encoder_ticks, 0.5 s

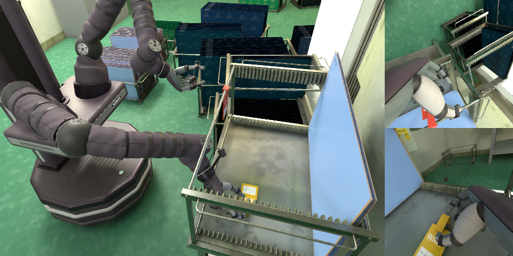R joints 25 75 43 71 44 -61 -15, 821 -211 461, 71 19 -67, 21 -98 -5, 34, tips 15 7 140, 15 76 140, 6 35 80, -9 32 70, -22 32 63. L joints 10 30 38 122 75 -68 113, 581 183 704, 91 41 -1, 5 -9 99, 34, tips 15 -7 140, 16 -77 141, 7 -35 79, -9 -32 70, -22 -31 63. Torso joints 203. Camera 835 -683 1234, -25 70 -67, 96 29 -6
2328,2901,2543,2857,2545,1355,1873,34,15,7,140,15,76,140,6,35,80,-9,32,70,-22,32,63,2159,2385,2477,3442,2898,1270,3329,34,15,-7,140,16,-77,141,7,-35,79,-9,-32,70,-22,-31,63,203

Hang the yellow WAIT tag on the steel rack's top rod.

2318,2924,2547,2810,2543,1371,1854,34,15,7,140,15,78,141,6,35,80,-9,32,70,-22,31,63,2158,2386,2477,3442,2896,1269,3330,34,15,-7,140,16,-77,141,7,-35,80,-8,-32,70,-22,-31,63,204
